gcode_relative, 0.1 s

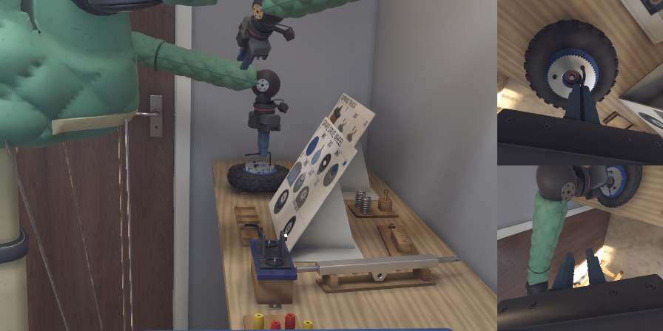R 624 192 410, 11 70 -71, -11 -70 -70, 20. L 764 276 122, -2 -3 -100, -5 -100 3, 3. Base. Camera -413 -1347 591, 55 80 -25, 83 -56 3

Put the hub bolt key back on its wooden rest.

T1 G91 G1 X0.4 Y0.3 Z-0.2
T2 G91 G1 X0.0 Y0.1 Z1.5 A0.0 B0.0 C0.0 S0.0
